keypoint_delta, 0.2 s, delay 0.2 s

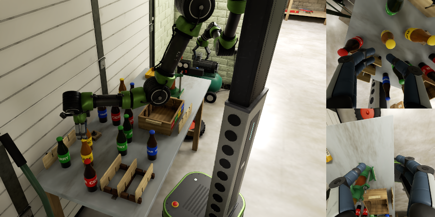R 302 796 1865, 0 100 0, 92 0 -39, 68, tips 0 -43 145, 12 42 147, -12 42 147. L -351 803 957, 0 100 0, -6 0 100, 25, tips 0 21 145, 12 -20 146, -12 -20 146. Base. Camera 1040, 1 56 83, 100 -2 0

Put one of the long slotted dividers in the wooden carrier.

R501500500495500502503500498t500500500i500500500m500500500 L501500500499499505499499496t500501500i500500500m500500500 B573539465
